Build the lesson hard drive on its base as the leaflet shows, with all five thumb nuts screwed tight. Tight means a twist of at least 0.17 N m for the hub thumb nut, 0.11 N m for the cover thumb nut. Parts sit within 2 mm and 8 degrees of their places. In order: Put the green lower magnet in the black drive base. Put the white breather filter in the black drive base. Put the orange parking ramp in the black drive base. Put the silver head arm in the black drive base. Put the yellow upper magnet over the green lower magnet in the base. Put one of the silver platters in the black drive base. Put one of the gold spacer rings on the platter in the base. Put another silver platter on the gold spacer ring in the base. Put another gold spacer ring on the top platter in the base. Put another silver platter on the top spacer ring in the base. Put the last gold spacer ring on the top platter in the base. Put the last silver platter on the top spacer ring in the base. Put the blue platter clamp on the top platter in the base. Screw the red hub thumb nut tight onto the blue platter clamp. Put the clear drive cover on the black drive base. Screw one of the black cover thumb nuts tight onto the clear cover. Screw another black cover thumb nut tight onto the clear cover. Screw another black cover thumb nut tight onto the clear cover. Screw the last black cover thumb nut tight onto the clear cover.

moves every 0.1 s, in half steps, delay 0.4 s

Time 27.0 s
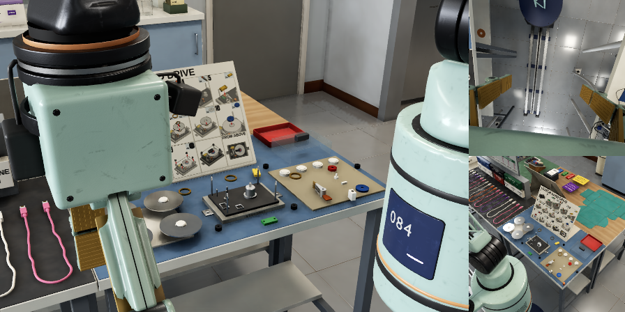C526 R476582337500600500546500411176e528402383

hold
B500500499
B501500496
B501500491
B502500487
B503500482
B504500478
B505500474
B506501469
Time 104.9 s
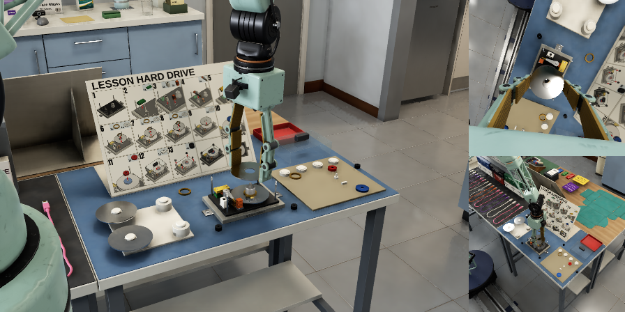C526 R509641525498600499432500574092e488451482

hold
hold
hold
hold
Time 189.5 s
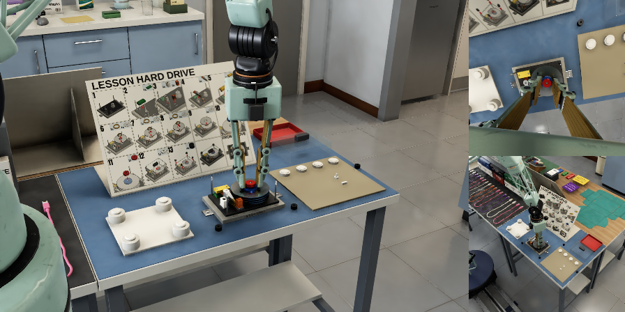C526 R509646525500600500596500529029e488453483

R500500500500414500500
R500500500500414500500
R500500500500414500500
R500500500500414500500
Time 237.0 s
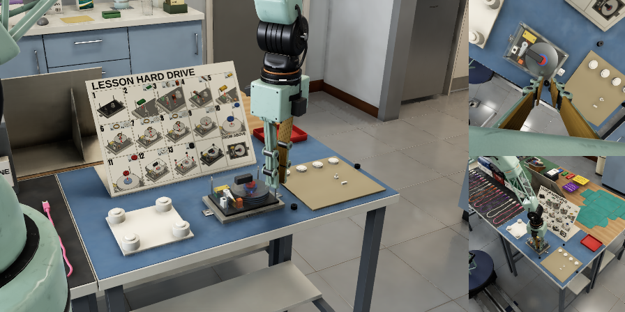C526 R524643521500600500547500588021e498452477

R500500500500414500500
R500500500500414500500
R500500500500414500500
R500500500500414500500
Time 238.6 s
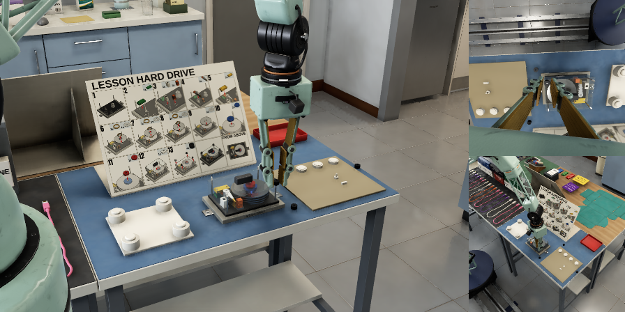C526 R524643521500600500410500457021e498452477

R500500500500442500500
hold
R500500500502496500500
R500500500
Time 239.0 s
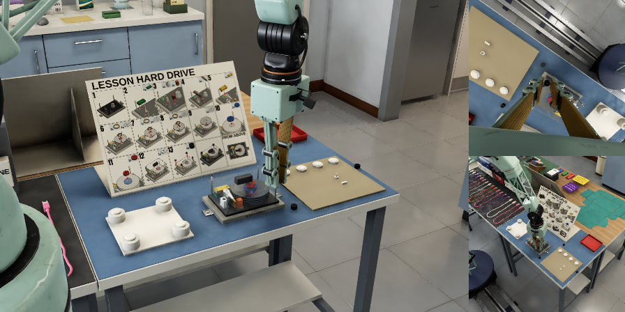C526 R524642521500600500453500412021e498452477

hold
R500500500500502500488
hold
hold
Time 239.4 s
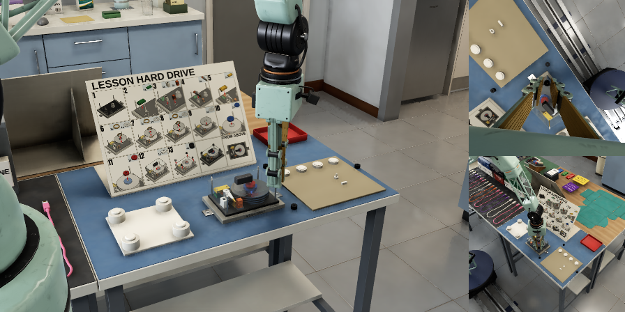C526 R524643521500600500470500405021e498452477

hold
hold
hold
R500498500500502500495
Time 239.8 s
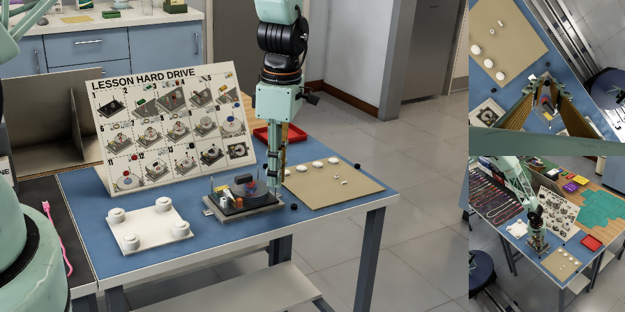C526 R524643521500600500469500405015e498452477

R500498500500526500500
R500498500500560500500
R500498500500580500500
R500498500500584500500
R500498500500586500500
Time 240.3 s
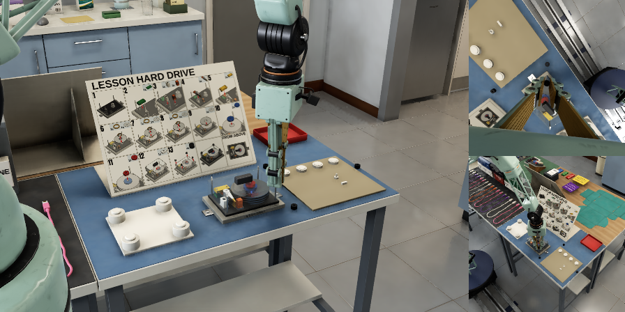C526 R524643521500600500463500407014e498452477

R500498500500586500500
R500498500500584500500
R500498500500584500500
R500498500500586500500
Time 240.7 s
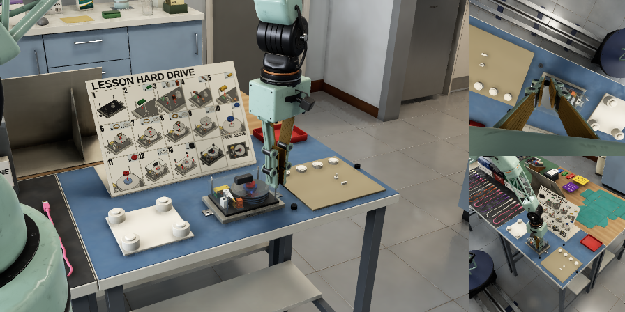C526 R524643521500600500417500444014e498452477

R500498500500586502500
R500498500500584500500
R500498500500584500500
R500498500500584500500
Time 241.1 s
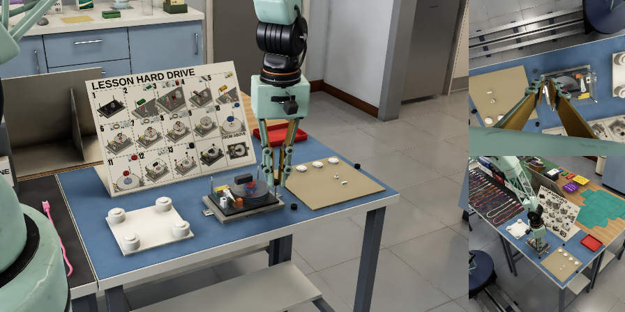C526 R524643521500600500400500503014e497452477

R500498500500584500500
R500498500500586500500
R500498500500586500500
R500498500502584500500
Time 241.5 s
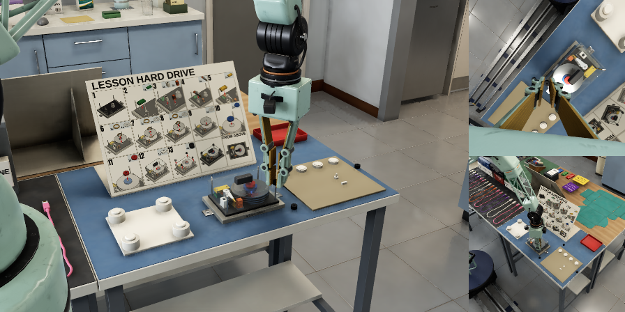C526 R525643521500600500420500560014e498452477

R500498500502584500500
R500498500500584500500
R500498500500584502500
R500498500500586502500
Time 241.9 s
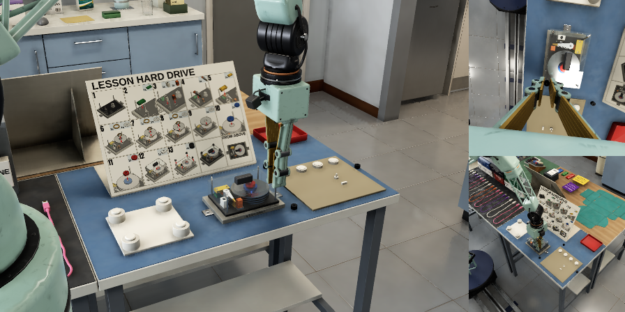C526 R525643521500600500470500595014e498452477

R500498500500586498500
R500498502500586498500
R498500502500586500500
R500500500502586500500
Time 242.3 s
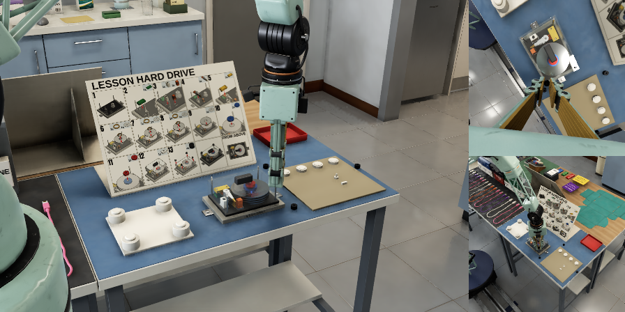C526 R525643521499600500523500597014e498452477

R500500500500584500500
R500500500500584500500
R500500500500582500500
R500500500500558500500
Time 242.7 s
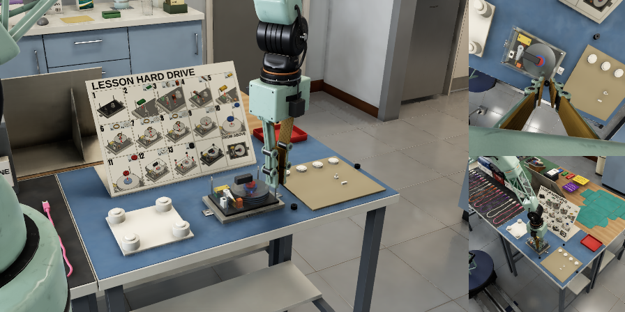C526 R524643521500600500580500560015e498452477

R500500500500526500500
hold
hold
R500500500500500500515
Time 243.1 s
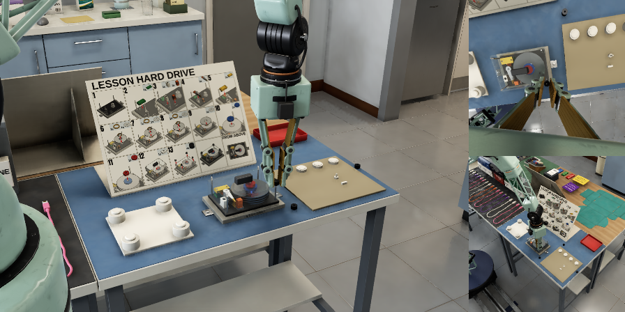C526 R524643521500600500600500510015e498452477

R500500500500500500511
hold
hold
hold
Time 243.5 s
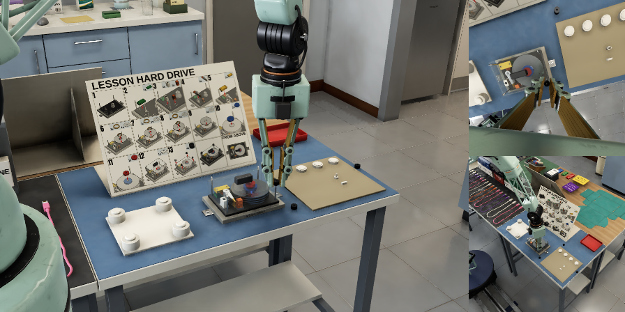C526 R524643521500600500600500507014e498452477

hold
R500498500
R500486500
R500472500
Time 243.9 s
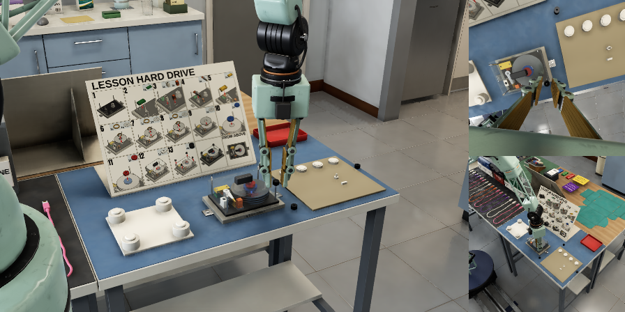C526 R524643521500600500600500507026e498452477

R502462500500494500500
R504462500500484500500
R512470498500460500500
R518482494498436500500
R524494494498422500500
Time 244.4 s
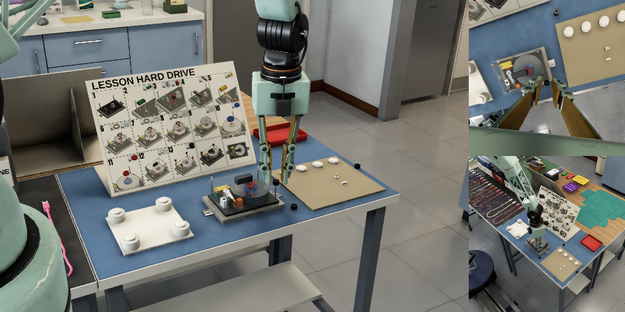C526 R524639521500600500600500508026e496448475

R524498496500418500500
R524500494500418500500
R524502494500418500500
R524512494500420500500
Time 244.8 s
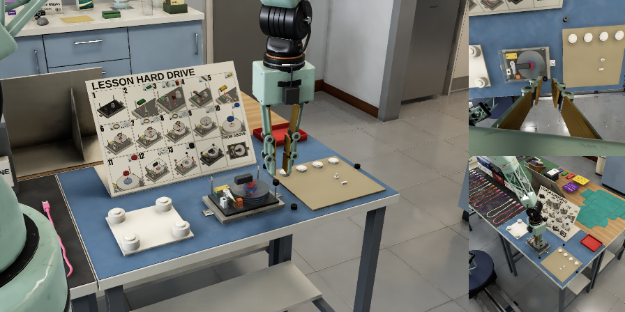C526 R527634520500600500591500541026e497445473

R524526496500420500500
R520544496500432500500
R514560496500452498500
R508558498500474498500
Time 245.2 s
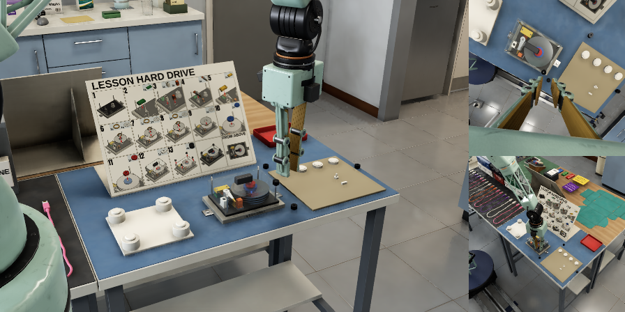C526 R532634519500600500553500585026e501446471

R502546500
R500524500
R500510498
hold
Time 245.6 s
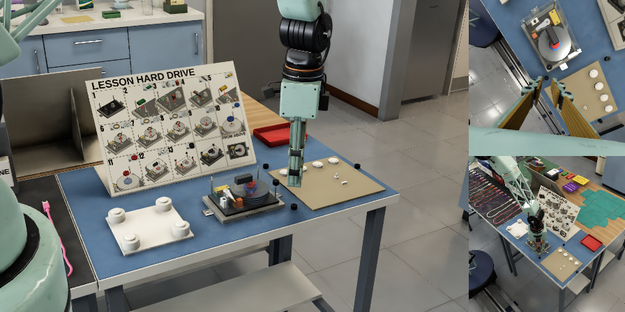C526 R536642519499600500515500599026e505453474

R500500500
hold
hold
R500514500
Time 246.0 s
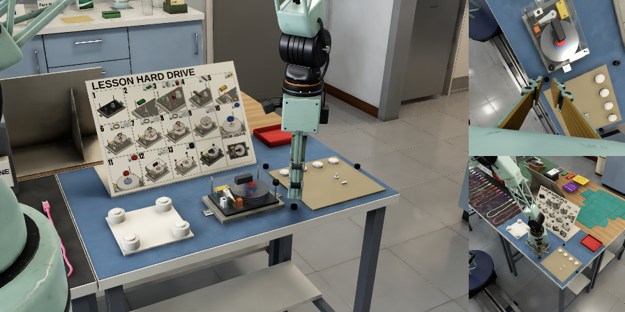C526 R536648518500600500510500599026e506458476

R500528500
R500538500
R500536500
R500532498
R500524500
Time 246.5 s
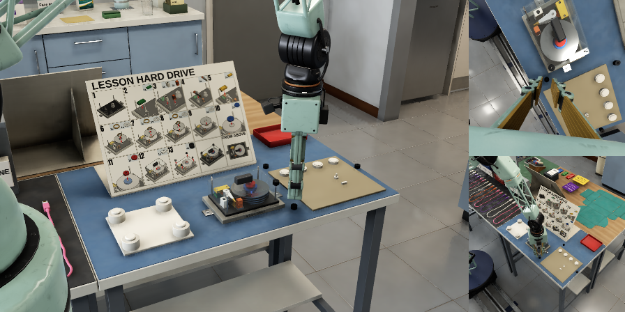C526 R536650518500600500511500599026e507460477

R500514500
R500504500
hold
hold
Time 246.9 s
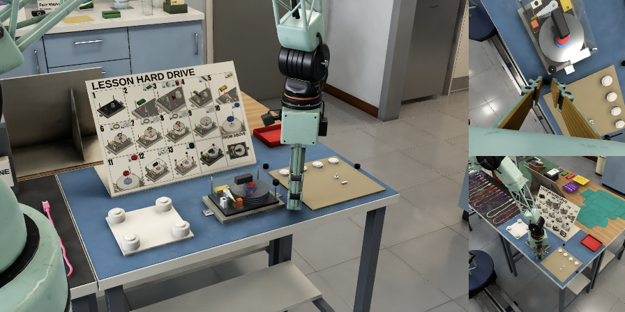C526 R536657518500600500511500599026e508465479

R500500500500498500474
hold
R500500500500500500500
hold
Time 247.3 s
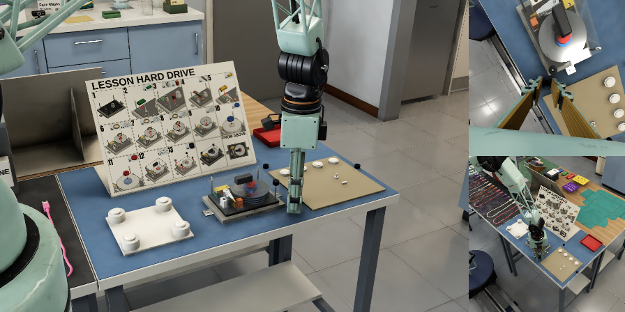C526 R536658518500600500511500599026e509466479

hold
hold
hold
hold
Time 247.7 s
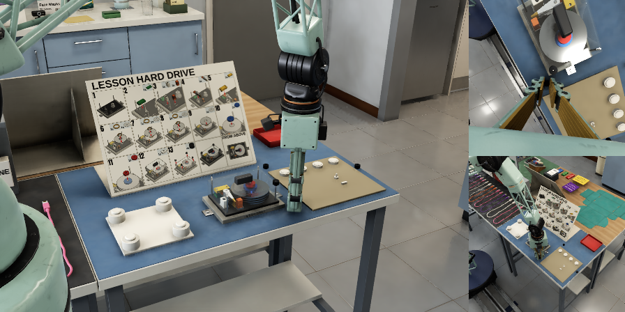C526 R536658518500600500510500599014e509466479

R500484500
R500464500
R500432500
R498414500500494500500
R488414502498470502500
R476432504498444502500
R468458506498426502500
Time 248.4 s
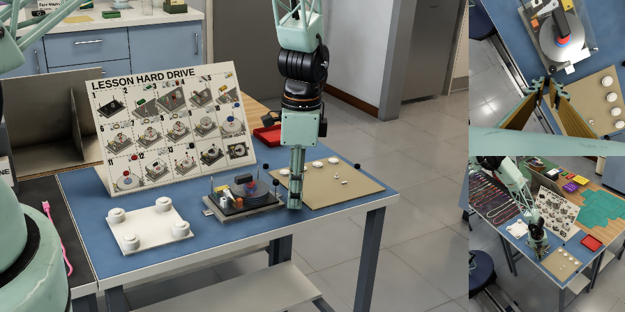C526 R536653518500600500510500599013e507460477

R464472506498418500500
R464482506498416500500
R464486506498416500500
R464488506498416502500
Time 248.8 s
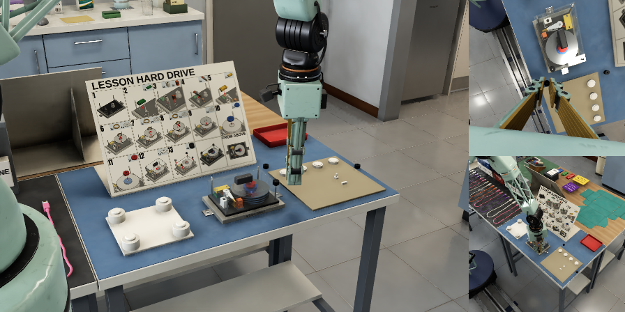C526 R533637519500600501483499599013e501448472

R464490506500416502500
R464494506500416502500
R464496504500416502500
R464498506500416502500
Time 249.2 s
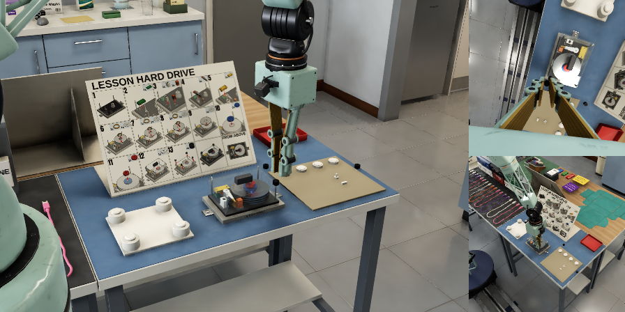C526 R525633520501600500430500571013e495444473

R464498506500416500500
R464498506500416500500
R464500506500416502500
R464500506500416502500
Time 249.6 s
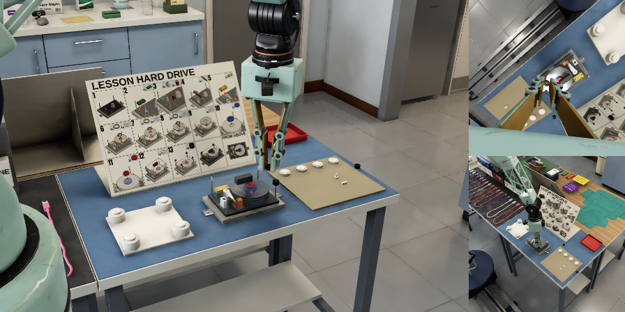C526 R518632521500600500402500517013e491442474

R464500506500416502500
R464498506500416500500
R466500506500416500500
R464500506500416500500
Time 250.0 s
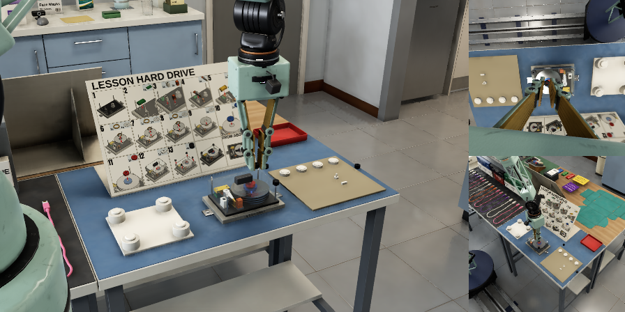C526 R510632522500600500410500457013e486441476

R464502504500416502500
R464502504500416502500
R464502506500416502500
R464502506500416500500
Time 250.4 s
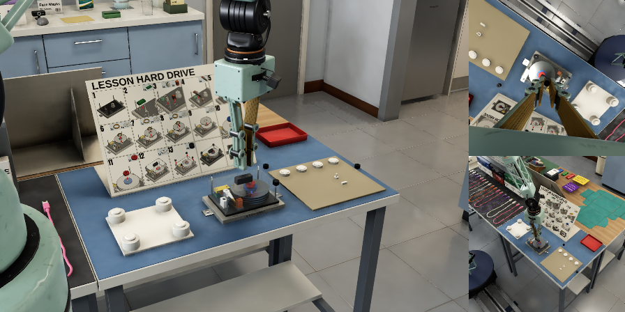C526 R504632523500600500444500417013e482440478

R464504506500416500500
R464508506502416502500
R466510506500418502500
R470514504500428502500
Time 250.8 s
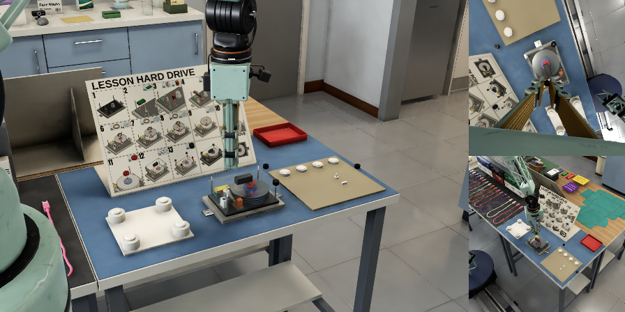C526 R496632524500600500510500400013e476440480

R476518504500442500500
R486522502502466500500
R494522500
R500516500500498502500
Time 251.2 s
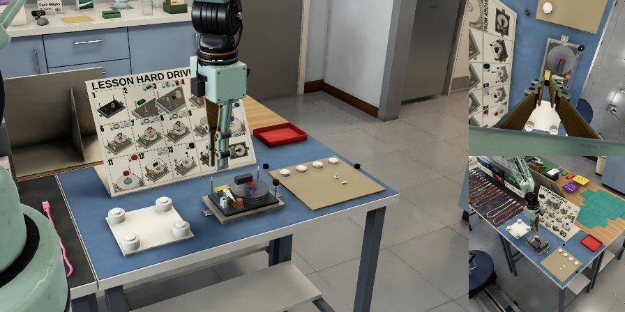C526 R488634525500600500564500423013e471441483

hold
hold
hold
hold
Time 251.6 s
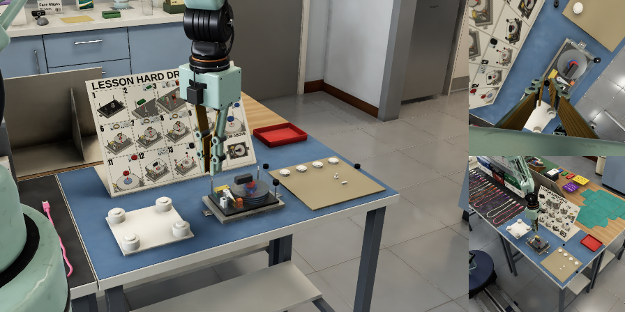C526 R486638525500600500579500439013e471444485

hold
hold
R500504500
R498508500
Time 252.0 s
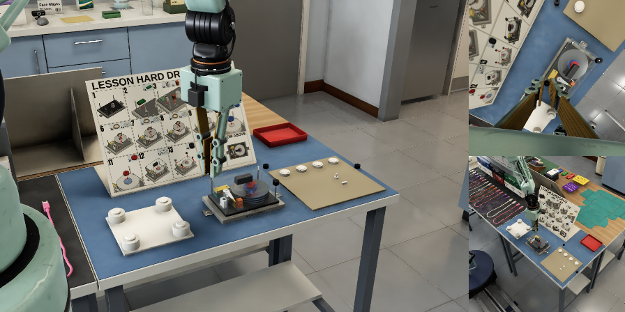C526 R486639525499600500579500439013e471444485

R498512500500498498500
R500512500
R500512500
R500514500
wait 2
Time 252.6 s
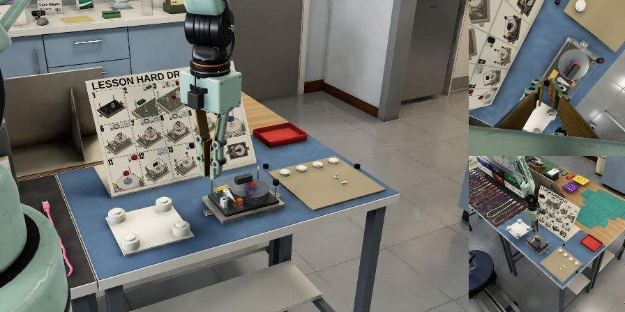C526 R486640526500600500580500440013e471445486

hold
R500502500500534500500
R500502500500568500500
R500502500500584500500
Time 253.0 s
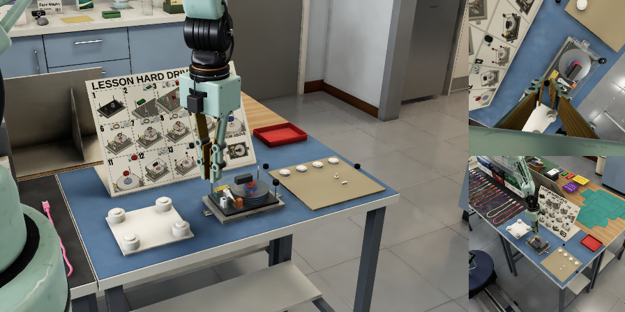C526 R485642525500600500580500439013e471447487

R500502500500584500500
R500502500502584500500
R500500500500584500500
R500500500500584500500
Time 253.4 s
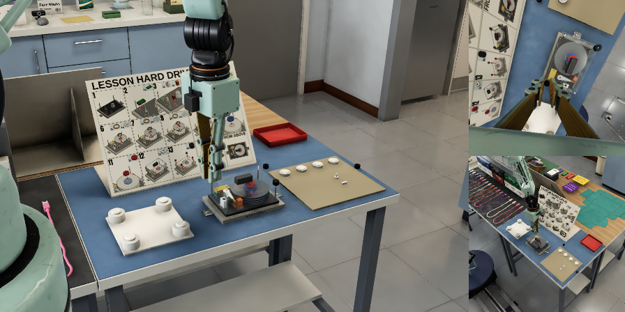C526 R485642525500600500551500414013e471447487

R500500500500582500500
R500500498500582500500
R500500500500582500500
R500500498500584502500
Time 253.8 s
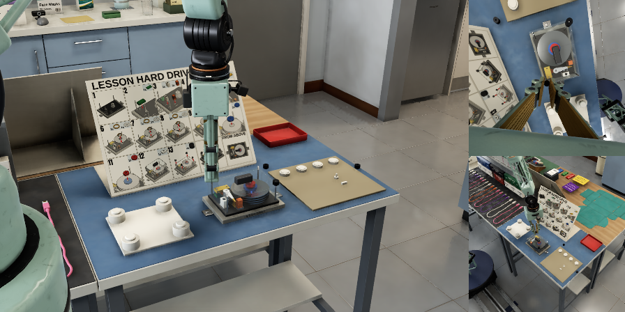C526 R485642525500600500500500400013e471447487

R500500498500584500500
R500500498500584500500
R500500498500582500500
R500500498500582502500
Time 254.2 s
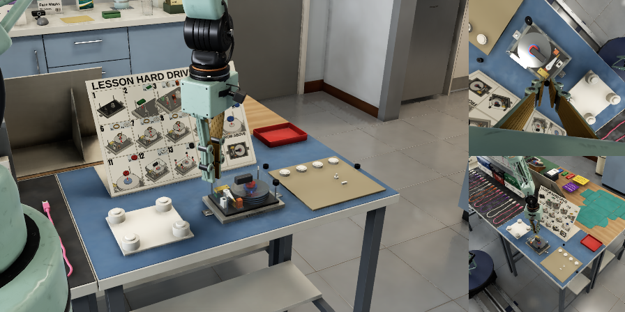C526 R485642525500600500437500422013e471447487

R500500498500584502500
R500500498498584500500
R500500498498584500500
R500500498498582500500
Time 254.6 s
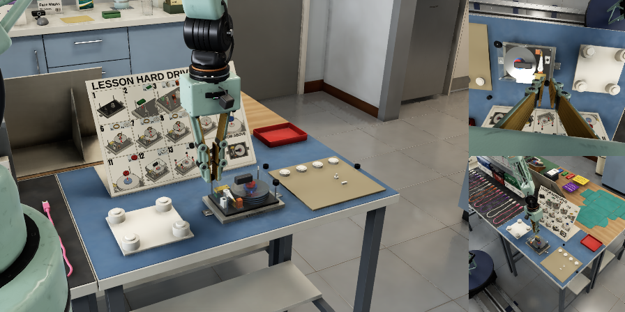C526 R485642525500600501406500465013e471447487

R500500498502582502500
R500500498500584500500
R500500498500584500500
R500500498498584502500
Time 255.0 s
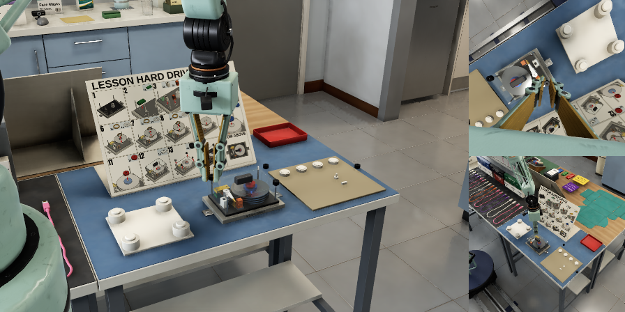C526 R485642525500600500405500532013e471447487

R500500498500582502500
R500500498500584500500
R500500498500584498500
R500500500498584500500
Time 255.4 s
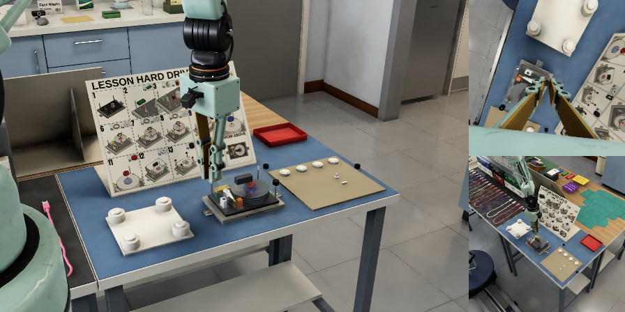C526 R485642525500600500440500580013e471447487

R498500500500582504500
R500500500500584502500
R500500498500584496500
R500500500500584500500
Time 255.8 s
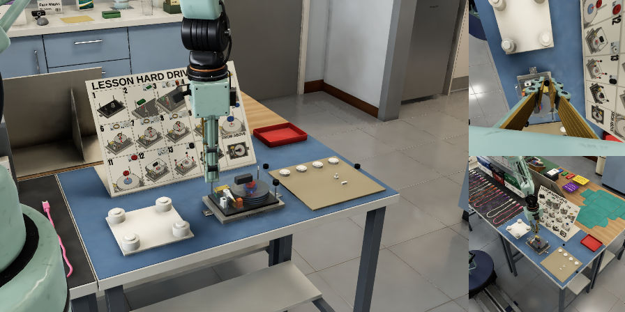C526 R485642525500600500496500600014e471447487

R498500500502584504500
R500500500500584504500
R500500498498584498500
R500500500496584496500
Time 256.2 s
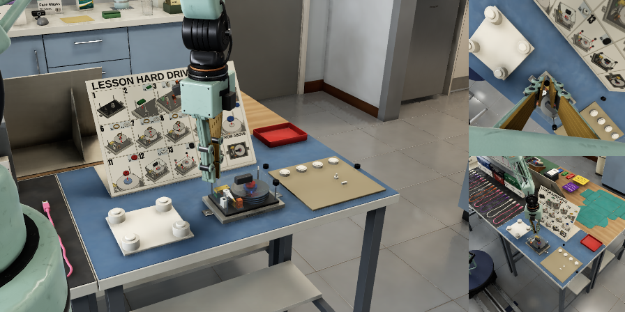C526 R485642525502600500547499588013e470447487

R498500500502584500500
R498500500504584504500
R500500500500574500500
R500500500496544498500
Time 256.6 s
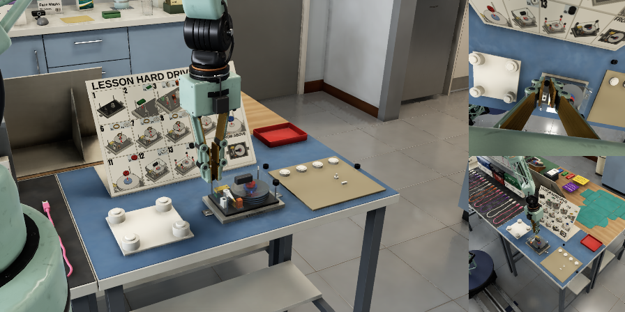C526 R485642526502600499592499539014e470447487

R500500500
hold
hold
R500500500498502498514
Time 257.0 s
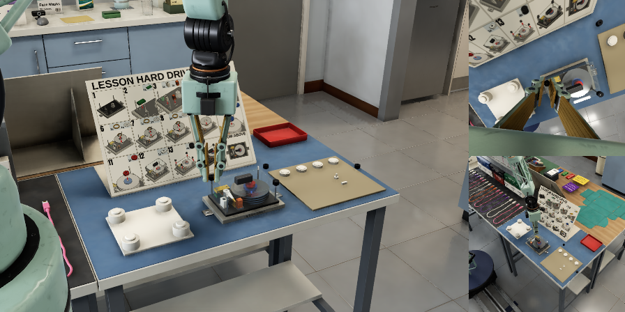C526 R485642526501600499599499490014e471447487

R500500500498500500507
hold
hold
R500500500500490500500
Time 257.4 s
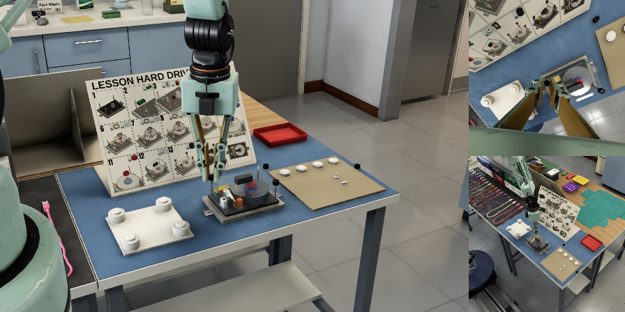C526 R485642525500600500599500489013e471447487

R500500500500460500500
R500500500500430500500
R500498500500416500500
R500498500502414500500
